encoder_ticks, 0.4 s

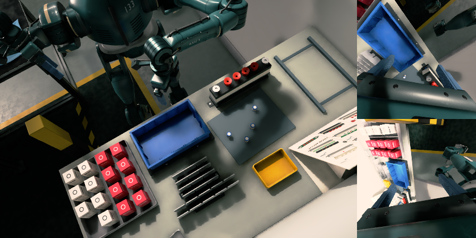R joints 112 91 -52 141 130 -96 130, 239 -254 291, 38 32 -87, -82 -31 -48, 110. L joints 102 29 -77 99 104 -107 -57, 424 93 225, 0 0 -100, -76 65 0, 110. Torso joints 354. Base. Camera 883 71 1028, -39 1 -92, 33 94 -13
3327,3083,1453,3658,3527,955,3522,110,3214,2376,1169,3173,3233,836,1395,110,354,0,0,2048

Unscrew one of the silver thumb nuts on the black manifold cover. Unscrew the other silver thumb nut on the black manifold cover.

3476,2905,1247,3620,3486,928,3604,110,3213,2376,1168,3175,3232,836,1395,110,354,0,0,2048
